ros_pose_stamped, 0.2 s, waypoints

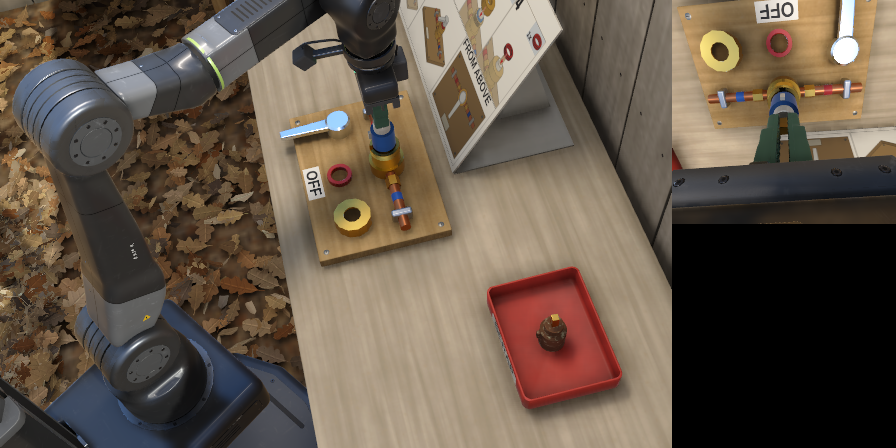R 518 -115 140, 0 0 -100, 58 82 0, 8. Base. Camera 3 -698 1090, 30 45 -84, 68 -72 -14
pose: {position: {x: 0.5178, y: -0.1146, z: 0.1405}, orientation: {x: -0.303, y: -0.953, z: 0.002, w: 0.001}}
gripper: {position: 0.0079}
base: {forward: 0.0000, left: 0.0000, turn_left: 0.000}

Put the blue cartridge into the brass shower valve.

pose: {position: {x: 0.5173, y: -0.1150, z: 0.1358}, orientation: {x: -0.303, y: -0.953, z: 0.002, w: 0.001}}
gripper: {position: 0.0000}
base: {forward: -0.0001, left: 0.0000, turn_left: 0.000}
